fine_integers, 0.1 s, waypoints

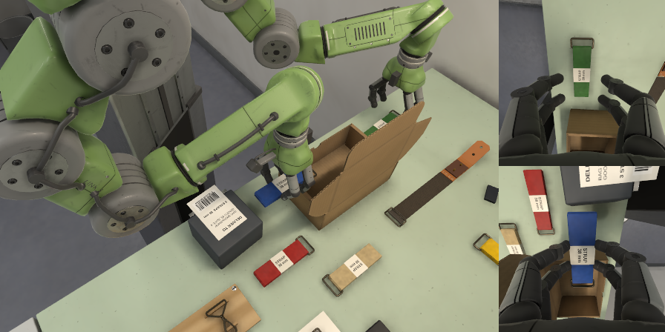R 215 -23 124, 0 -1 -100, -88 48 -1, 32, tips 18 -23 146, 18 25 146, -18 25 146, -18 -24 146. L 375 328 83, 0 0 -100, 89 -45 0, 56, tips 18 36 146, 18 -35 147, -18 -35 147, -18 36 147. Base. Camera 332 -441 785, -25 53 -81, 91 41 -1
21538,-2288,12369,15953,-27006,156,3209,1846,-2286,14648,1842,2522,14621,-1842,2459,14631,-1842,-2358,14599,37544,32796,8297,26705,16517,22,5550,1843,3601,14645,1842,-3549,14691,-1842,-3549,14690,-1842,3552,14690,0,0,0

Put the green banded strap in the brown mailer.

26382,6460,11369,16338,-26883,38,1824,1844,-503,14012,1842,-13,13669,-1842,-73,13676,-1842,22,13666,37506,32784,8317,26789,16426,48,5586,1843,3625,14649,1842,-3584,14695,-1842,-3583,14694,-1842,3585,14694,60,3,7
